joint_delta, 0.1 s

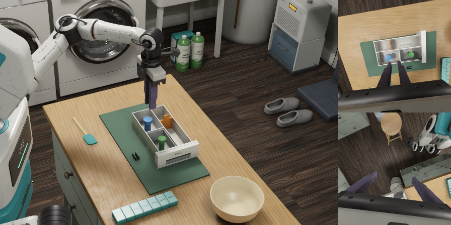R joints -2 122 20 90 123 -105 11, 360 -463 272, 0 0 -100, 0 100 0, 128. L joints 129 58 -119 84 -71 97 52, 478 403 167, 1 1 -100, 50 -87 0, 22. Torso joints 342. Base. Camera 571 -1143 1362, -1 78 -62, 100 5 5

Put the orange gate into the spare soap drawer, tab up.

L516507495529511505522500
